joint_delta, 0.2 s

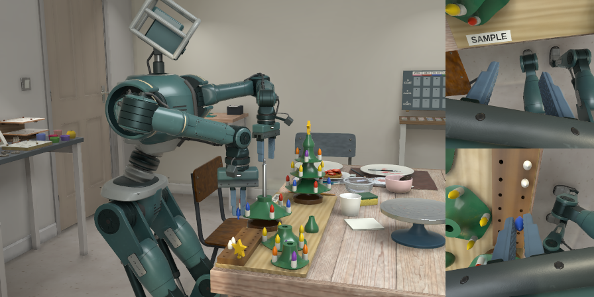R joints 101 62 -115 120 -94 74 -52, 384 -262 115, 1 0 -100, -94 -34 -1, 12. L joints 100 51 -100 126 94 -84 55, 356 173 185, 0 0 -100, -33 -94 0, 55. Torso joints 371. Base. Camera 786 -1558 535, -32 93 -18, 95 32 -2

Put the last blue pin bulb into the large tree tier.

R501443525550512516558496 L500500500500500500500500
